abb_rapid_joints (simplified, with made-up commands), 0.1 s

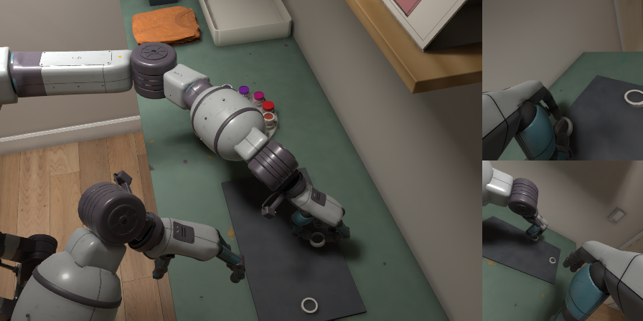R joints 99 60 -34 123 -115 101 -135, 680 -306 227, 0 0 -100, 100 0 0, 119, tips 21 -14 152, 30 130 154, 6 130 155. L joints 122 11 -86 68 56 -66 51, 959 -131 46, 2 0 -100, -98 21 -2, 16, tips 24 -32 133, 26 -82 135, 9 -56 79. Torso joints 280. Base. Camera 732 -805 1088, 4 67 -74, 100 -6 0
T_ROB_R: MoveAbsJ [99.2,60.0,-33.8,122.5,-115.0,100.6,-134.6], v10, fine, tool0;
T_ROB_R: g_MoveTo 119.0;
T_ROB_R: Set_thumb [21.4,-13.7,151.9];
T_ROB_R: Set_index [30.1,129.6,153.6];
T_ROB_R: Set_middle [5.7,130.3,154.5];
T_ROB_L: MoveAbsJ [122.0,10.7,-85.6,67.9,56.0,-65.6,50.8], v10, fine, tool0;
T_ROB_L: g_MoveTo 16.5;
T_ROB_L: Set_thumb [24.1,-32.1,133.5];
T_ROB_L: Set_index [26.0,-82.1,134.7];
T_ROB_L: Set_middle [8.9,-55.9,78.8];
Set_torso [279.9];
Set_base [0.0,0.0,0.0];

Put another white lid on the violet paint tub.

T_ROB_R: MoveAbsJ [99.1,59.9,-33.9,122.5,-115.1,100.6,-134.6], v10, fine, tool0;
T_ROB_R: Set_thumb [21.2,-13.5,151.9];
T_ROB_R: Set_index [30.2,129.6,153.9];
T_ROB_L: MoveAbsJ [123.4,15.2,-86.4,73.4,55.6,-68.6,55.9], v300, fine, tool0;
T_ROB_L: g_MoveTo 1.3;
T_ROB_L: Set_thumb [24.9,-35.1,131.5];
T_ROB_L: Set_index [26.1,-78.0,132.7];
T_ROB_L: Set_middle [8.9,-56.3,78.3];
Set_base [-0.1,-0.1,0.0];
